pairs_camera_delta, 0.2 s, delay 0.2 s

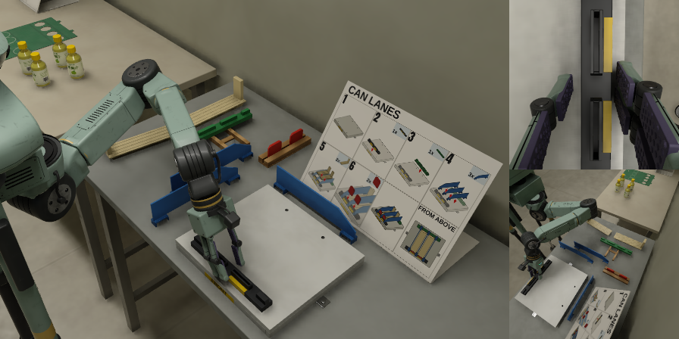R -54 201 1169, 26 89 37, -75 43 -51, 41. Base. Camera 966, 1 -76 -64

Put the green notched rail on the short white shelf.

position x=-1 y=-5 z=-5 rotation rx=+0.2 ry=+0.1 rz=+0.1 grip=+3 | base forward=+0 left=+0 turn_left=+0.0
